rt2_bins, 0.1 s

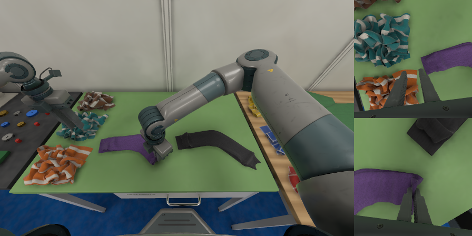R 393 84 823, 4 4 -100, -71 -70 -6, 6. L 480 431 937, 0 -8 -100, 0 -100 8, 30. Base. Head 0 48. Camera 134 3 1373, 67 0 -75, 0 -100 0

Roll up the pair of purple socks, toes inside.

0 129 129 130 123 135 127 255 128 128 128 128 128 128 195 128 128 128 128 128
